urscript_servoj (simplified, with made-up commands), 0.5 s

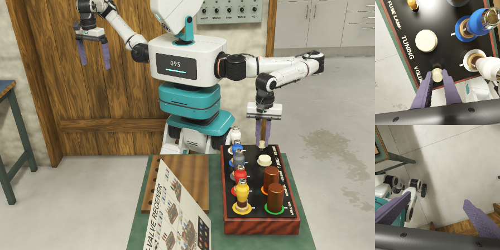R joints 23 127 10 118 -42 102 -151, 254 -359 1145, 0 0 -100, 0 -100 0, 128. L joints 84 117 -79 140 -84 91 -140, 210 424 916, 0 0 -100, 29 -96 0, 23. Torso joints 323. Base. Camera 1426 815 1724, -74 -45 -50, -49 87 -5
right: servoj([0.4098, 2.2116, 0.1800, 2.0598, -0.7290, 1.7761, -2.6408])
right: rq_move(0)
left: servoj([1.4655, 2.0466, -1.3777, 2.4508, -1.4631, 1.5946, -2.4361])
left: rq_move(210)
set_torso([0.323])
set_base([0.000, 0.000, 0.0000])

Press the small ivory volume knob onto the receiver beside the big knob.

left: servoj([1.4569, 2.0517, -1.3963, 2.4505, -1.4807, 1.5746, -2.4427])
left: rq_move(255)
set_base([0.000, 0.000, -0.0001])
